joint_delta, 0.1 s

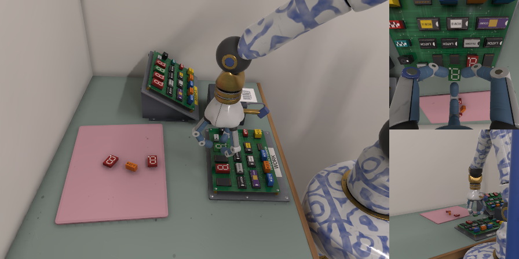R joints 4 16 -14 118 6 46 -80, 434 -104 62, 2 1 -100, 51 86 1, 28, tips 0 -20 133, 18 12 132, -21 12 132. Torso joints 483. Base. Camera 534 484 594, -5 -78 -63, -100 1 6

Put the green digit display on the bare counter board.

R509504505516499482466485t500503498i498497498m500500500 B500500500
